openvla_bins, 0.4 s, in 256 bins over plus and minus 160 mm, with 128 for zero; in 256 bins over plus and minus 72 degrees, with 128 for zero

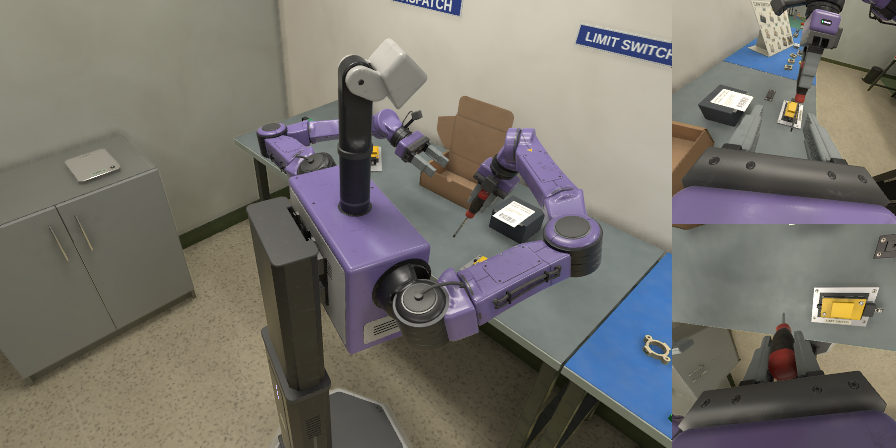R 382 -57 1227, -23 61 76, 72 63 -29, 29. L 292 -166 1322, 70 65 -29, -67 47 -57, 58. Base. Camera 942, -2 -78 -62

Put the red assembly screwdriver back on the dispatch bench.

118 108 146 144 116 143 54 128 128 128 128 128 128 157 128 128 128
